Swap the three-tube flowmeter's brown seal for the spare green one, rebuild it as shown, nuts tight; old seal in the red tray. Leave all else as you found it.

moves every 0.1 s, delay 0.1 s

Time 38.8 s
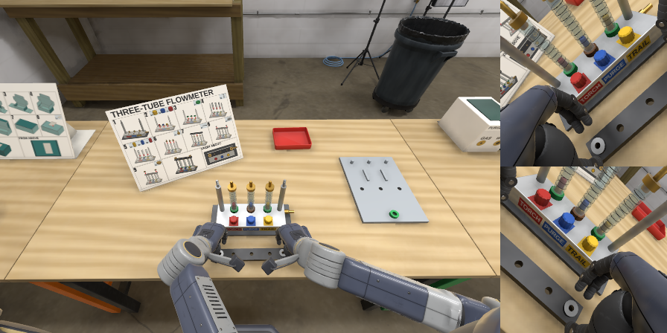C548 R526661315499600502477498597040t515517625i524574626m506571625r490542557l478542551e607609260 L479658316503600500482501402041t515484625i524427625m507429626r490458557l478459552e512596228 E500549

R503482501506487492500t500501500r500499507l500499504 L513454509501504500500r500502507l501502506
R503487501506487492500l500499503 L514453510501505501500l500501503e513477511
R503489501506487491500r500500504l501497504 L515452511501505501500t500499500r500500504l500500503
R503489501507487491500l501498503 L515452511501505500500r500500502l500500502
R503489501507487492500r500500502 L516454512501505500500r500500502
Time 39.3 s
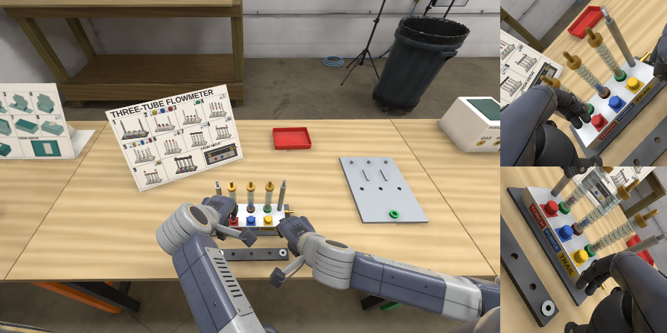C548 R529654317513598515453492588043t515518625i524576626m506576625r490541564l479538558e611601266 L487632322502600501473502404043t515482625i524425625m507424626r490459564l478460558e518584233 E500549

R503490500506487492500l500500501 L516457516501505501500e509476517
R504490500506487492500l500500501 L518466526501504500500r500500501l501500501e509479522
R504490501506487492500 L519477536501503500500e505484531
R503491501507487492500l500501501 L519489543
R503491501507487492500 L517500544
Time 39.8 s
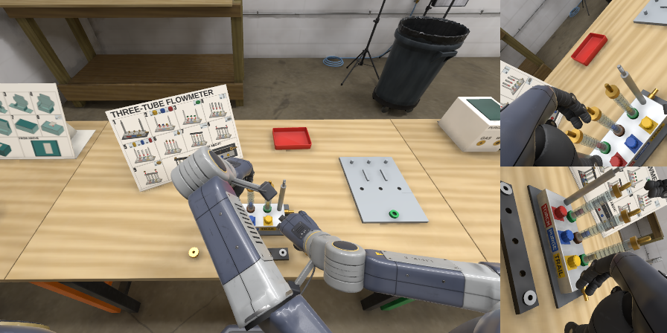C548 R532648318522592532431491572043t515518625i524576626m506576625r490541566l479539559e616590271 L497616338501600502467503406043t515482625i524425625m507424626r490460566l479461559e522574247 E500549

R504490500506487491500 L512512532
R504490500506487491500 L507521519
R503490499506486492500 L502526507e497512503
R504490499507486492500 L500526500e497512499
R504490500507487492500 L500526498e496514498
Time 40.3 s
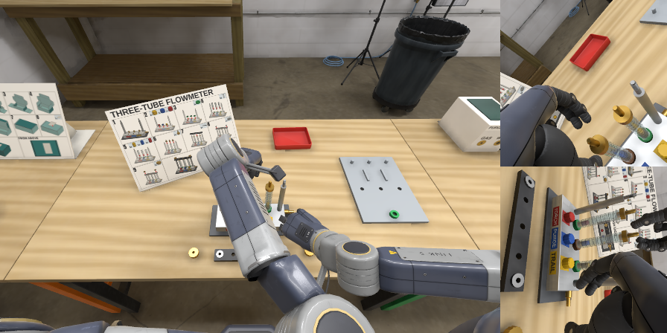C548 R534642319525583549414496551043t515518625i524576626m506576625r490541566l478539560e619578274 L501627348501600502467503406043t515482625i524425625m507424626r490460566l479460559e520579253 E500549

R504491501506488492500 L499524499e496513498
R502495500503493495500 L499515499
L499505499
R499499499500500500500
hold
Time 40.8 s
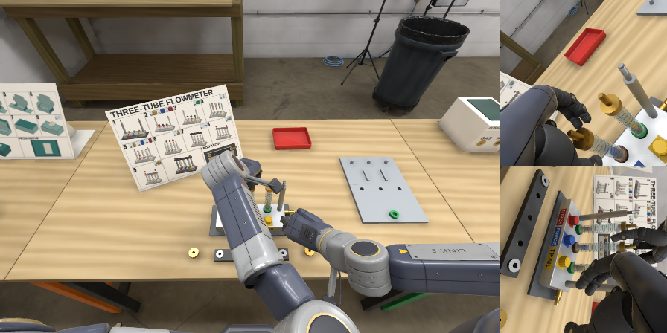C548 R536640320525579556409500541043t515518625i524576626m506576625r490541566l478539560e620572275 L501634348501600503467503406043t515482625i524425625m507424626r490460566l479461559e519583252 E500549

hold
Rt500497500i499504501m500496498
Rt500488501i497514502m499482487
Rt500478500i495524500m499470468
Rt500475498i494524497m500475459
Rt500482497i494515496m501487468
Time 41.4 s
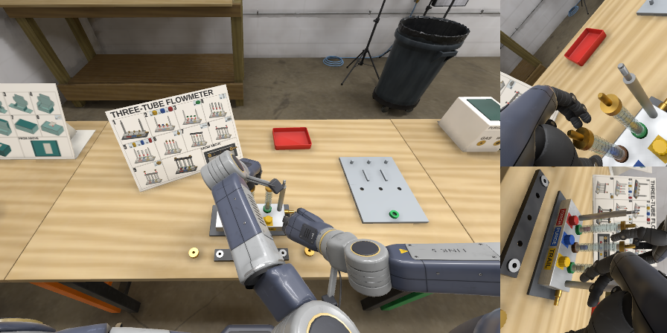C548 R536640320525579556409500541060t515497625i519600626m505546593r490541566l478539560e620572275 L501634348501600503467503406043t515482625i524425625m507424626r490460566l479461559e519583252 E500549

Rm501498482
Rm500500492
hold
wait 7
L499499499500501500500t500494500i500504500m500506500
hold
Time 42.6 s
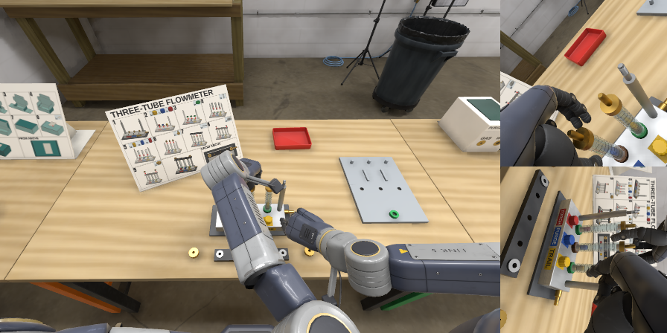C548 R536640320525579556409500541070t515488623i515604624m506543575r490541566l478539560e620572275 L501634348501600503467503406042t515482625i524425625m507425626r490460566l479460559e519583253 E500549

Lt500494500i500504500m500506500
Lt500495500i500504500m500506500
Lt500495500i500504500m500506500
Lt500495500i500504500m500506500
Lt500495500i500504500m500506500
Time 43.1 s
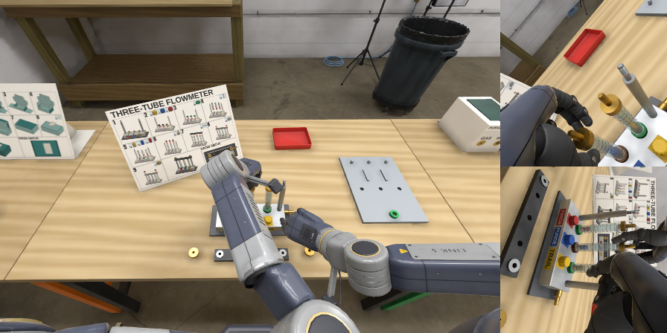C548 R536640320525579556409500541070t515488623i515604624m506543575r490541566l478539560e620572275 L501634348501600503466503406024t515473625i524432625m507435626r490460566l479461559e519583253 E500549

Lt500495499i500504500m500506499
L499500499500499500500t500495499i500504500m500506499
Lt500500499i500505500m500501499
Li500505500
Li500505500
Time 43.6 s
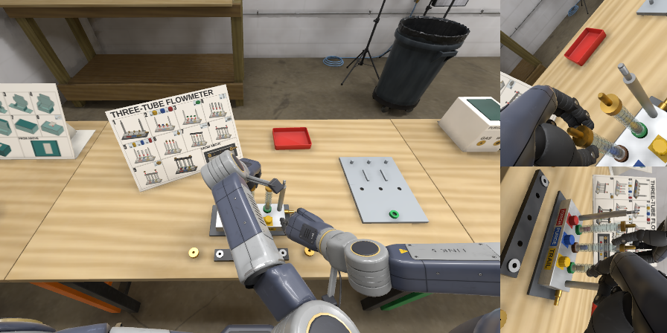C548 R536640320525579556409500541070t515488623i515604624m506543575r490541566l478539560e620572275 L501634348501600503467503406017t515471624i524438625m507439626r490460566l479461559e519583253 E500549

Li500501500
Lt501490498i499503499m499504499r500500499
Lt502481495i499507497m499508497r500500497l500500497
Lt502477492i498510496m499511495
Li498511496r500500497
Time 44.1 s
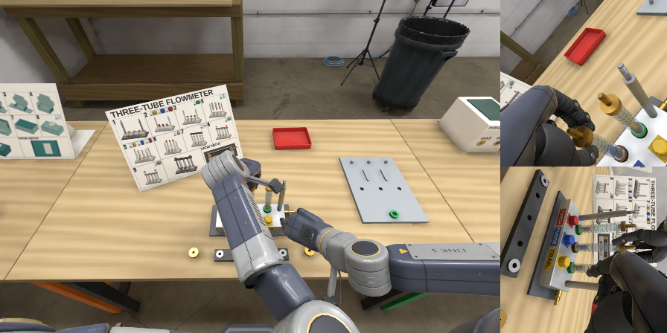C548 R536640320525579556409500541070t515488623i515604624m506543575r490541566l478539560e620572275 L501634348501600503467503406013t516469624i524440625m506441625r490460564l479460557e519583252 E500549

Li498512496m500511495r500500497l501499498
Rt500502501i500499500 Ll501499498
Rt500515501i500491501 L499498499r500500497l501499498
Rt500517502i500488501 L499497499l500500498
Rt500513500i500492499 L499495499r500499497l500500498
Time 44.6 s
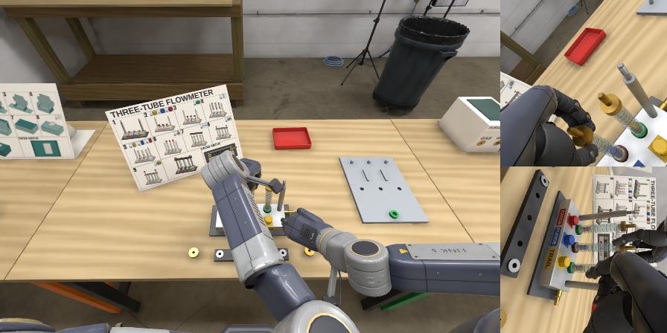C548 R536640320525579556409500541057t515497625i515596627m506543575r490541566l478539560e620572275 L501634348501600503467503406013t516468624i524441625m507441625r490460560l479459554e519583252 E500549

Rt500511500 L499493499
Rt500511500i500493499 L499492499r500499498l500499498
Rt500512500i500488500 L499493499
Rt500510500i500487500 L499495499
Rt500509500i500488500 Lr500499499
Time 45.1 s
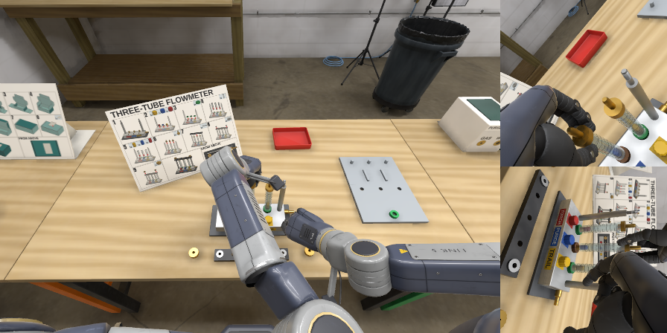C548 R536640320525579556409500541031t515516625i515581625m506543575r490541566l478539560e620572275 L501631348501600503467503406013t516468624i524441625m507441625r490459557l478459551e519581253 E500549

Rt500508500i500488500
Rt500501500i500496500
Rt500504499i500494499m500500499l500500499
Rt500504500i499496500m501500500l501500500
Rt500504499i500496499
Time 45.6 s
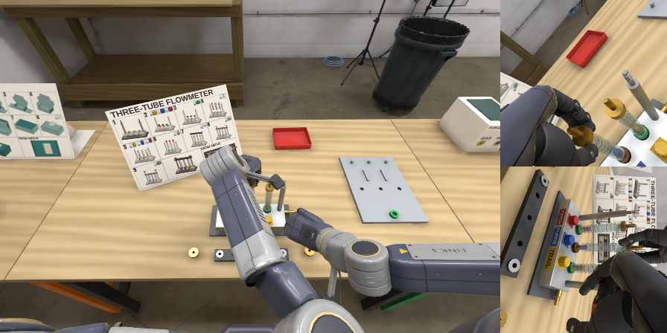C548 R536640320525579556409500541017t515524624i515569625m506543574r490541566l478539559e620572275 L501631348501600503467503406013t516468624i524441625m507441625r490458556l478458551e519581253 E500549

Rt500499500i500501500
Rt500502500i500498500 L499498498501500499500
Rt501509498i501492498m499500498r500500498l500500499 L498496497502500499500
Rt500501500i500500501m499500500r500499500l499500500 L497494497502500499500
Rt500502500i500499500 L498490498
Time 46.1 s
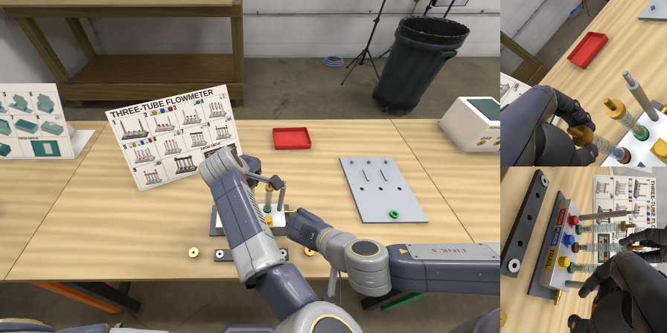C548 R536640320525579556409500541007t516531623i516562624m506543573r490541565l479539559e620572275 L501630348502600504467505406013t516468624i524441625m507441625r490458556l478458551e519582252 E500549

Rt499496501i499504501r500500501l500500501 L499487499
L499486499
L499485491e504490494
L499487474e504493478
L495490460e503496466
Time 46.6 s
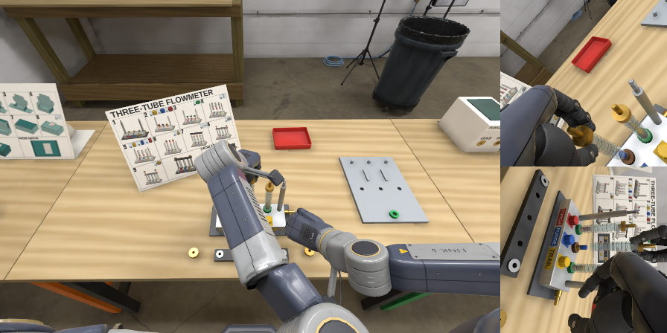C548 R536640320525579556409500541012t515528624i515566625m506543574r490540566l479539560e620572275 L501623345502600505467506406013t516468624i524441625m507441625r490458556l478458551e521578247 E500549

L484491457e501497469
L472492463
L460494475
R492501504501497500500 L452496484
R476503511503491499500 L449496488e499503536
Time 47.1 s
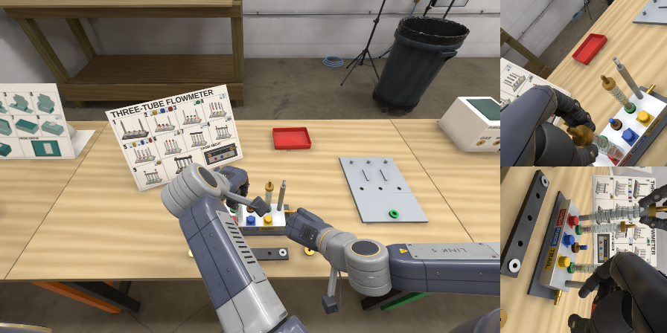C548 R535640320525579556409500541012t515527624i515566625m506543574r490540566l479539560e620572277 L488619327502600506467506406013t516468624i524441625m507441625r490458556l478458551e520579243 E500549

R463504516504487499500 L450496488499500500500e496502544
R458503518504485499500 L450495487e492503550
R457503517504485499500 L450495486499500501500e485505555
R458504517504484499500 L450495486e479505560
R460506518504485500500 L451495486e471499565
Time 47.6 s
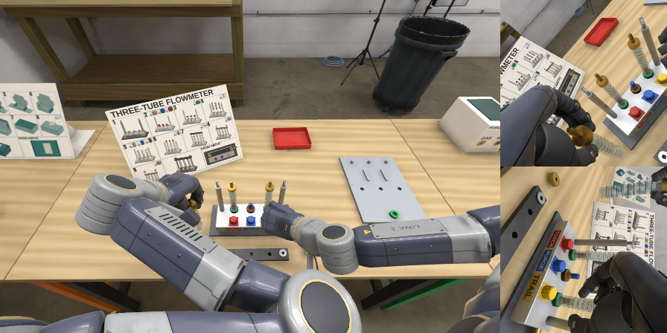C548 R515642330511574566401500517012t515527624i515566625m506543574r490540566l479539560e606574295 L461617320502600504467505406013t516468624i524441625m507441625r490458556l478458551e515581270 E500549

R466508521504487500500 L451495486499501500500e465483570
R475513522503491500500 L458495489e467476560
R486517522502495500500 L477497494e480486531
R495517517 Le494496508
R500508508
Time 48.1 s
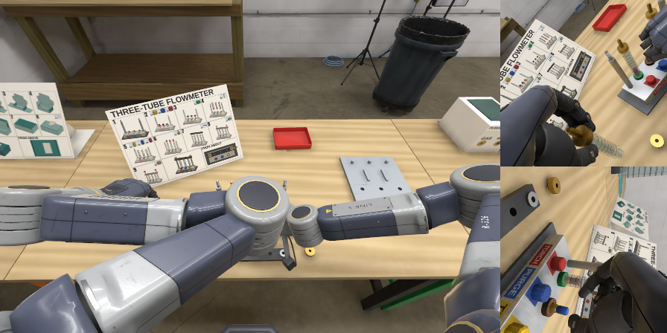C548 R501649341500571571400501499012t515527624i515566625m506543574r490540566l479539560e597577302 L442615315502600504466504406013t516468624i524441625m507441625r490458556l478458551e503575293 E500549

L501499498
hold
hold
hold
hold
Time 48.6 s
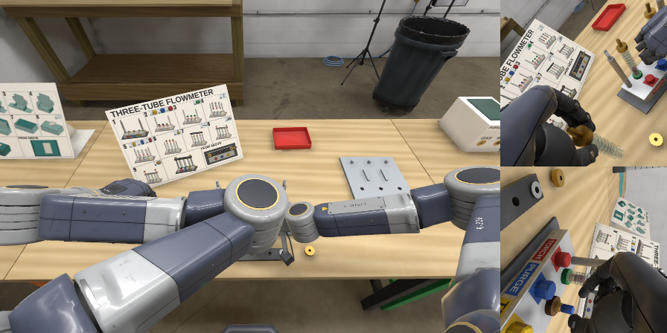C548 R501650343499571571400500499012t515527624i515566625m506543574r490540566l479539560e597578302 L442615315501600503467504406013t516468624i524441625m507441625r490458556l478458551e502574293 E500549

R500500499 L500500499
hold
R500500500 L499500500
hold
hold
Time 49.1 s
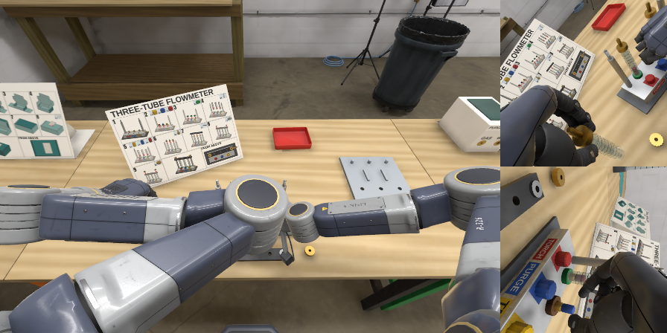C548 R501651343500571571400500499012t515527624i515566625m506543574r490540566l479539560e597578302 L442615315501600503466504406013t516468624i524441625m507441625r490458556l478458551e502574293 E500549

R499503502
R500507505
R500508506500499500500
R500507506
R499504503
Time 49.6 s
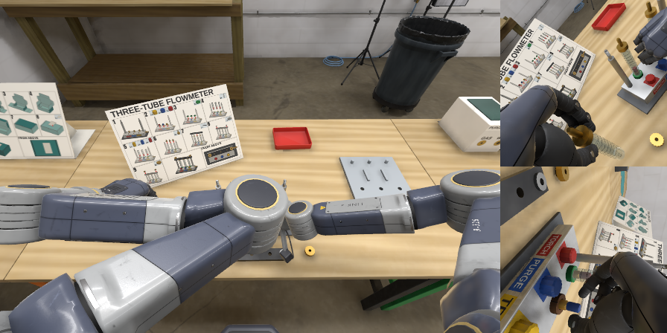C548 R501654346499571571400500498012t515527624i515566625m506543574r490540566l479539560e596580302 L442615315501600503467504406013t516468624i524441625m507441625r490458556l478458551e502575293 E500549

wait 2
R500499499
Rt500504500i500497500
Rt500505500i500496500
R500500500500499500500i500496500
Rt500504500i500496500
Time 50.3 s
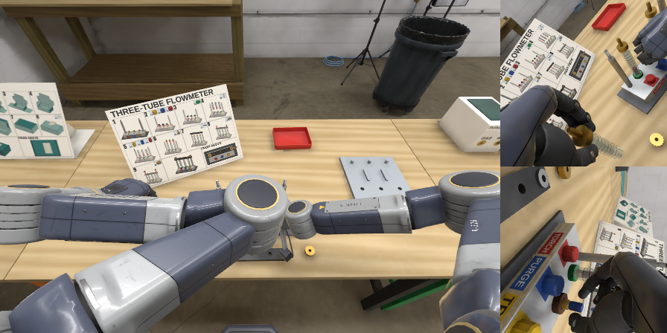C548 R501654346499571571400500498007t515531624i515564625m506543574r490540566l479539560e596580302 L442615315501600503467504406013t516468624i524441625m507441625r490458556l478458551e502574293 E500549

R500499499t500503500i500496500
Rt500504500i500495500
Rt500504500i501495500
Rt500500499i500499500
R499500499500501500500t501504498i501495498m500500499r500500499l500500499
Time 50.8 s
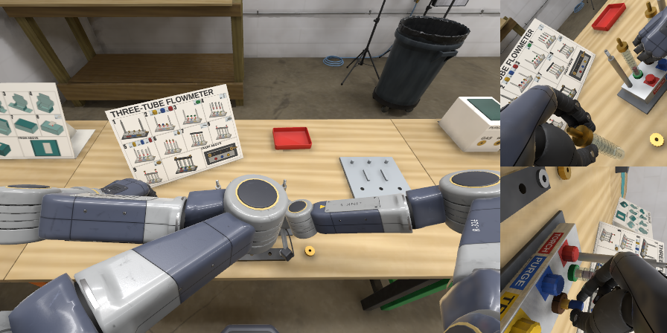C548 R501654346498571571400500497001t515535625i516559626m506543574r490540566l479539560e596580302 L442615315501600503467504406013t516468624i524441625m507441625r490458556l478458551e502575293 E500549

Rt501507498i501493497m500500497r500500497l501500497
Ri501494498 Lt502480493i497512495r499499499
Rm500500497r500500497l501500497
R500499499m500500497r500500497l500500498
Rm500500497r500500497l500500498
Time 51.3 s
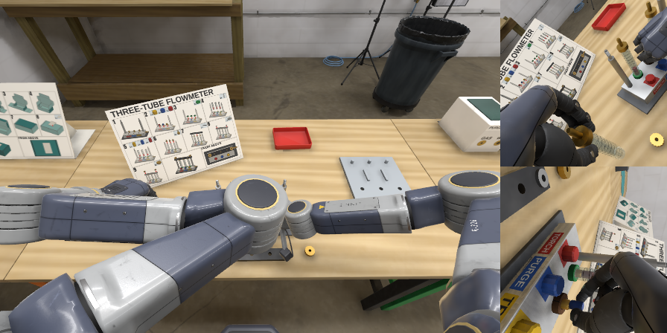C548 R501654346499571570400500498001t515535624i516558625m506544571r490540562l479539556e596580302 L442615315501600503467504406013t516469624i523441625m507441625r490457556l478458551e502575293 E500549

Rm500500497r500500497l500500498
R500495497
R500487492m500500497r500501498l500501498
R500479483
R501473474501501500500e506481501
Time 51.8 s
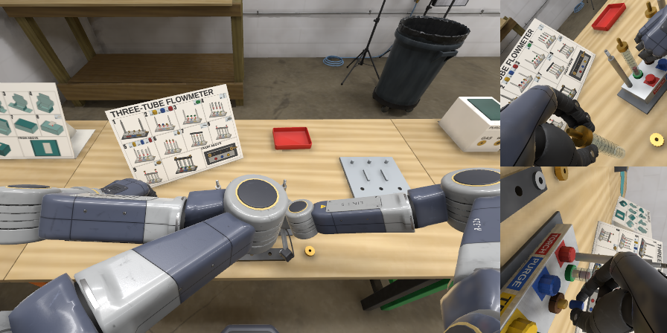C548 R501651344499571570400500498001t515535624i516558625m506544567r491540559l479540553e597576302 L442615315501600503467504406013t516469624i523441625m507441625r490457556l478458551e502575293 E500549

R510474470501503500500m500501498r499501499l500501499e514484494
R525482471500505500500e524493481
R538493477500507500500
R545503484500509500500
R548509488500510500500
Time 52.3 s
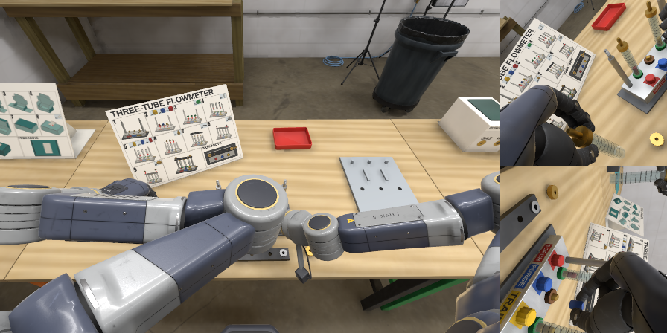C548 R514642331504570571400500507001t515535624i516558625m506545564r490542558l478541552e611574289 L442615315502600503467504406013t516469624i523441625m507441625r490457556l478458551e502575293 E500549

R549511489500510499500
R546516493500509499500e523502456
R542524501499508500500e516507459
R535532509499505500500e508516466
R527538516e500523477
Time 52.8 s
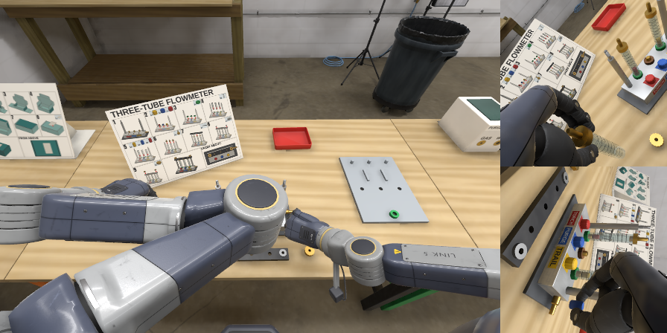C548 R539652329516571569403500523001t515535624i516558625m506545564r490542557l478541552e622580265 L442615316501600503467504406013t516469624i523441625m507441625r490457556l478458551e502575294 E500549

R518538517500501499500e495527486
R510531512e493525489
R505522505e494519492
R502513501e496512494
R499507499e497507498
